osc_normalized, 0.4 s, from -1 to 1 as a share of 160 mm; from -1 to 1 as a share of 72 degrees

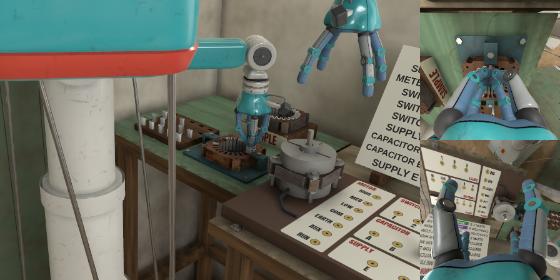R 417 -7 323, 0 0 -100, 0 100 0, 126, tips 0 -73 123, 72 0 123, 0 72 123, -72 0 123. L 401 312 70, 1 0 -100, -25 -97 -1, 3, tips 0 8 124, 6 0 125, 0 -8 124, -4 0 124. Base. Camera -24 -689 534, 28 87 -40, 96 -28 6

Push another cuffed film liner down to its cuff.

[0.000, 0.000, 0.000, 0.000, 0.000, 0.000, -1.00, 0.000, 0.000, 0.000, 0.000, 0.000, 0.000, 0.000, 0.000, 0.000, 0.000, 0.000, 0.000, -0.002, -0.001, -0.080, 0.000, 0.000, 0.000, 1.00, 0.000, 0.000, 0.000, 0.000, 0.000, 0.002, 0.000, 0.000, 0.000, 0.000, 0.000, -0.004, 0.000, 0.000, 0.000]
